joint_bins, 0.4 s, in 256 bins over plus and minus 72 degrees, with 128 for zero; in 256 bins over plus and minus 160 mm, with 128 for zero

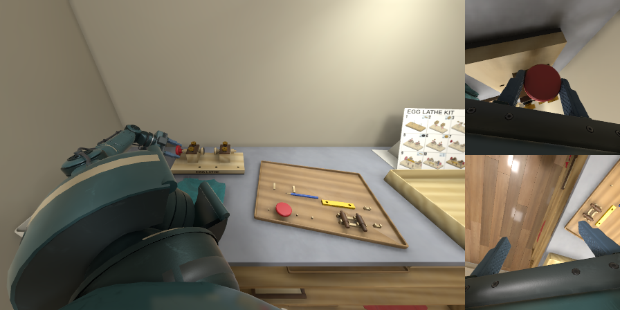R joints 126 22 -105 78 -57 96 -126, 479 -95 334, 0 0 -100, 0 100 0, 110. L joints 122 118 -116 46 130 -73 -125, 201 773 76, 78 -9 -62, 48 73 48, 54. Torso joints 373. Base. Head 57 34. Camera 77 74 499, 45 69 -57, 84 -54 0

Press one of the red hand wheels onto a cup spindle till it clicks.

128 128 128 128 128 128 128 255 127 130 128 134 127 131 131 103 128 128 128 128 128 128
